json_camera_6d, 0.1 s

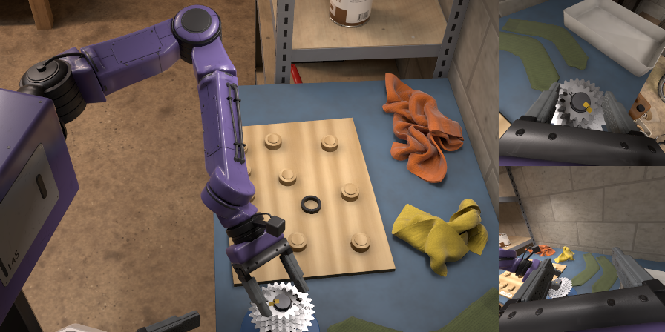R -57 246 912, 89 -30 34, 46 61 -64, 94. L 58 230 1200, 46 88 9, -81 45 -38, 70. Base. Camera 1210, 0 -65 -76
{"right": {"position": [-0.057, 0.246, 0.912], "rotation": [0.017, -0.729, -0.685, 0.457, 0.614, -0.643], "gripper": 0.094}, "left": {"position": [0.058, 0.230, 1.200], "rotation": [0.374, -0.104, -0.922, -0.807, 0.454, -0.378], "gripper": 0.070}, "base": [0.000, 0.000, 0.000]}

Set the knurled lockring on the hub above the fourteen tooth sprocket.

{"right": {"position": [-0.057, 0.246, 0.912], "rotation": [0.016, -0.729, -0.684, 0.457, 0.614, -0.643], "gripper": 0.094}, "left": {"position": [0.062, 0.198, 1.187], "rotation": [0.409, -0.125, -0.904, -0.764, 0.496, -0.414], "gripper": 0.070}, "base": [0.000, 0.000, 0.000]}
